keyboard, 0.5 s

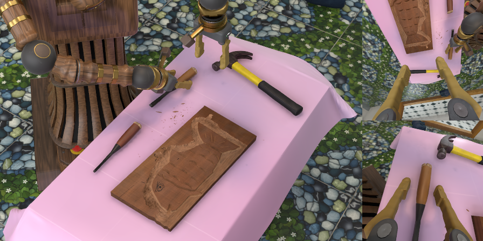R 24 1363 1369, 52 62 59, 75 0 -67, 55. L 103 1063 1155, 5 100 7, -83 0 56, 60. Camera 1386, 2 75 66, 100 -2 0

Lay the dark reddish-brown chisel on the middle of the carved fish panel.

R> a7 r27 s2 L> a28 f21 s4
